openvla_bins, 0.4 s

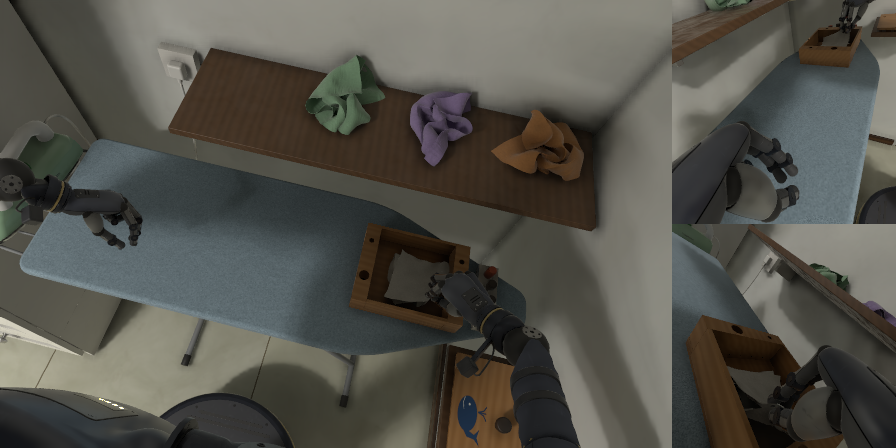R 204 146 939, -28 12 95, -46 -89 -3, 0, tips 15 37 125, 24 49 125, 7 52 126, -10 43 56, -22 41 51. L -421 33 905, 17 75 64, -84 44 -30, 8, tips 15 -35 125, 24 -58 125, 7 -58 125, -10 -40 66, -21 -39 60. Base. Camera 1833, 7 -47 -88

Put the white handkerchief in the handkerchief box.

129 130 128 128 128 128 0 128 128 128 128 128 128 128 128 128 128 128 128 128 128 128 128 128 128 128 128 128 20 128 128 128 128 128 128 128 128 128 128 128 128 128 128 128 128 128 128
